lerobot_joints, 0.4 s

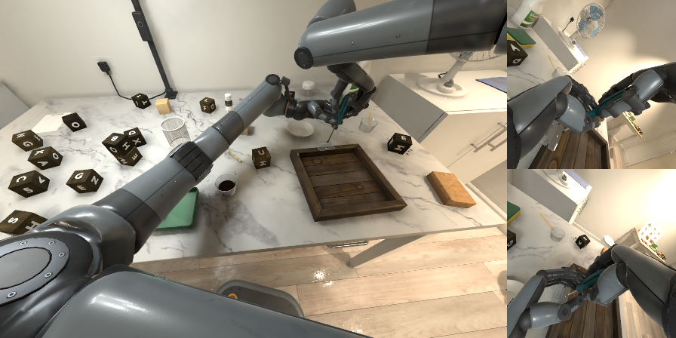R joints 126 41 -115 86 108 -98 136, 619 -142 178, 0 0 -100, 13 -99 0, 17, tips 17 27 123, 25 61 125, 6 59 124, -13 40 60. L joints 63 15 -27 54 121 -68 21, 624 -135 145, -68 -73 -2, -73 68 9, 15, tips 16 -30 124, 25 -61 124, 6 -63 124, -13 -57 121. Torso joints 441. Base. Head 13 50. Camera 126 17 442, 63 14 -76, 22 -98 0
{"right_j1.pos": 125.8, "right_j2.pos": 40.8, "right_j3.pos": -114.8, "right_j4.pos": 86.1, "right_j5.pos": 107.6, "right_j6.pos": -98.0, "right_j7.pos": 136.3, "right_grip.pos": 18, "right_thumb_x.pos": 16.5, "right_thumb_y.pos": 26.6, "right_thumb_z.pos": 123.5, "right_index_x.pos": 24.8, "right_index_y.pos": 61.3, "right_index_z.pos": 124.5, "right_middle_x.pos": 5.6, "right_middle_y.pos": 59.3, "right_middle_z.pos": 124.4, "right_ring_x.pos": -13.3, "right_ring_y.pos": 40.5, "right_ring_z.pos": 59.6, "left_j1.pos": 63.5, "left_j2.pos": 15.1, "left_j3.pos": -27.2, "left_j4.pos": 53.8, "left_j5.pos": 120.5, "left_j6.pos": -67.8, "left_j7.pos": 21.1, "left_grip.pos": 16, "left_thumb_x.pos": 16.4, "left_thumb_y.pos": -30.4, "left_thumb_z.pos": 123.9, "left_index_x.pos": 24.8, "left_index_y.pos": -61.3, "left_index_z.pos": 124.3, "left_middle_x.pos": 5.6, "left_middle_y.pos": -63.4, "left_middle_z.pos": 124.3, "left_ring_x.pos": -13.5, "left_ring_y.pos": -57.2, "left_ring_z.pos": 120.7, "t1.pos": 441.3, "forward.pos": 0.0, "left.pos": 0.0, "turn_left.pos": 0.0, "pan.pos": 12.6, "tilt.pos": 49.6}

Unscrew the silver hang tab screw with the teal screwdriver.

{"right_j1.pos": 125.8, "right_j2.pos": 40.8, "right_j3.pos": -114.8, "right_j4.pos": 86.0, "right_j5.pos": 107.6, "right_j6.pos": -98.0, "right_j7.pos": 136.3, "right_grip.pos": 2, "right_thumb_x.pos": 17.5, "right_thumb_y.pos": 34.4, "right_thumb_z.pos": 121.8, "right_index_x.pos": 24.9, "right_index_y.pos": 57.8, "right_index_z.pos": 123.7, "right_middle_x.pos": 5.6, "right_middle_y.pos": 55.5, "right_middle_z.pos": 123.2, "right_ring_x.pos": -13.3, "right_ring_y.pos": 41.9, "right_ring_z.pos": 57.6, "left_j1.pos": 63.5, "left_j2.pos": 15.1, "left_j3.pos": -27.2, "left_j4.pos": 53.8, "left_j5.pos": 120.5, "left_j6.pos": -67.8, "left_j7.pos": 21.1, "left_grip.pos": 22, "left_thumb_x.pos": 16.3, "left_thumb_y.pos": -27.3, "left_thumb_z.pos": 124.2, "left_index_x.pos": 24.9, "left_index_y.pos": -64.6, "left_index_z.pos": 124.6, "left_middle_x.pos": 5.6, "left_middle_y.pos": -66.8, "left_middle_z.pos": 124.5, "left_ring_x.pos": -13.5, "left_ring_y.pos": -60.7, "left_ring_z.pos": 120.7, "t1.pos": 441.4, "forward.pos": 0.0, "left.pos": 0.0, "turn_left.pos": 0.0, "pan.pos": 12.5, "tilt.pos": 49.6}
